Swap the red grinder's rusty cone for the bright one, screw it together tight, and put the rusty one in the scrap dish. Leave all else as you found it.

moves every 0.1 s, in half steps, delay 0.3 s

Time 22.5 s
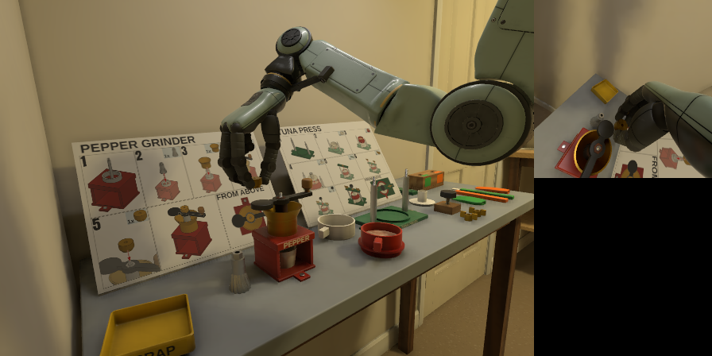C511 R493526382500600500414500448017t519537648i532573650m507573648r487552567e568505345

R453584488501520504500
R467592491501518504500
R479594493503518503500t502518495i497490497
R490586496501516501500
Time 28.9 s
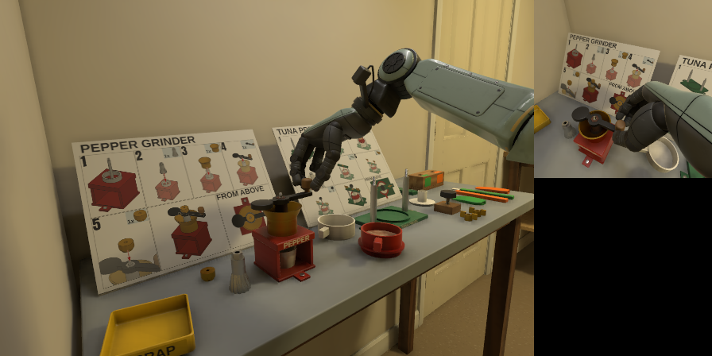C511 R520532395463588471439500579020t520535649i531575650m508573650r487548579e594510314

Rt501511497i499497498m500495497r500500499
Rt502522494i498494497m499490496r500500497
Rt502524493i498493497m499489496r500500496
Rt502521493
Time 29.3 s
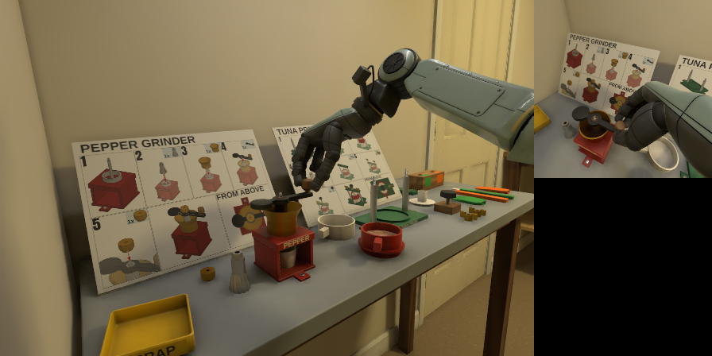C511 R520532395463588471439500579016t519535649i531570650m508570651r487548579e594510314

R500492500t502520494i499491497m499489495r500500497
R500478500t502519494r500500497
R496462499r500500497
R489446497m500489495r500501497
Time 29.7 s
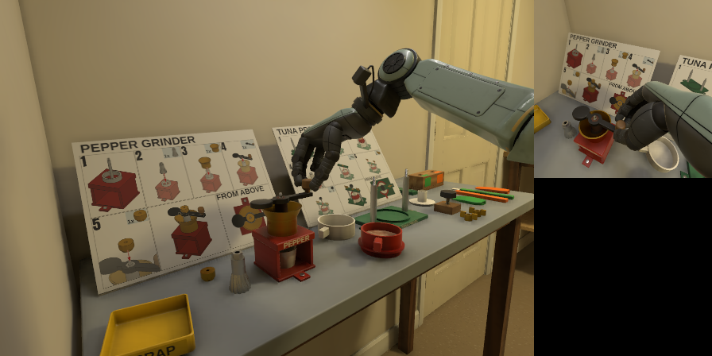C511 R520532395463588471439500579013t519539648i530571650m508570651r487548576e594510314

R470454488t502522493i498489496m500488495r500501497
R440478475500502500500t502524492i498488496m500487494r500501497
R418506464500504500500t502527490i497487495m499486493r500501497
R408526460
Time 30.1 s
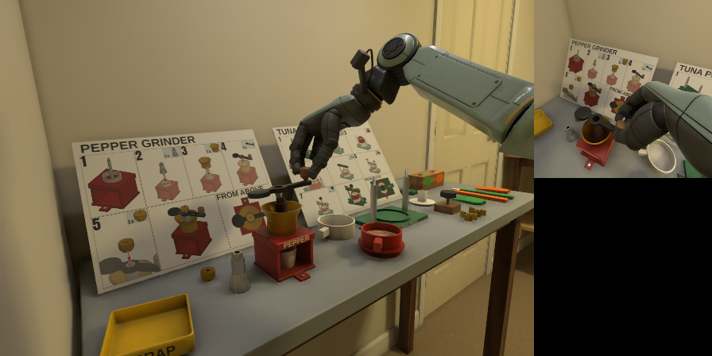C511 R518524394463588471439500579012t520539648i531571650m507569650r487549572e593510317

R408540460499502501500r500501498
R413550463500504503500r500502499
R415556464500504503500
R416558466500504503500
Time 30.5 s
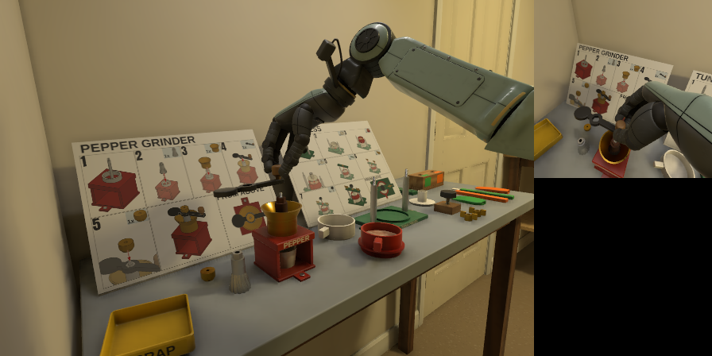C511 R502524387463589472440500580012t520539648i531570650m507569650r487550569e593510319

R418562464501504501500
R422566466501504501500
R425570468500504503500
R430574471500504503500
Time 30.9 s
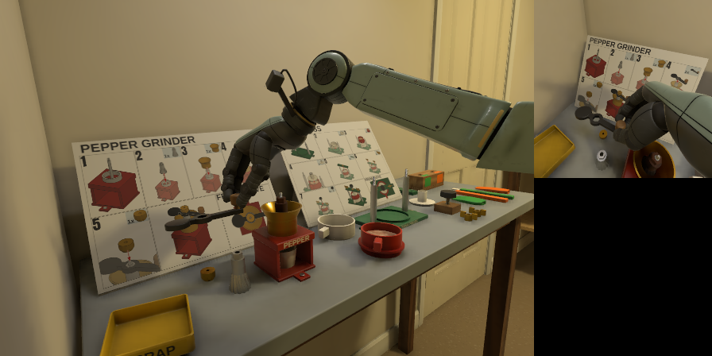C511 R483536379462588473442500582012t520539648i530571650m507569650r487552568e591510322

R445570477
R467558485500504500500
R484538493t501526490
R497516497
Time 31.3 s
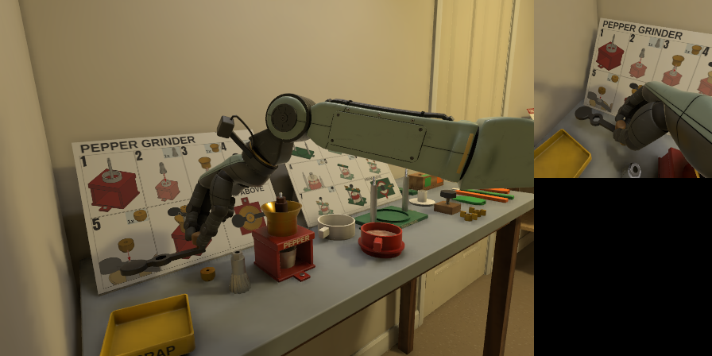C511 R466551372461588474444500583012t520539648i530571650m507569650r487552568e584510325

hold
hold
hold
R500514500506500506500
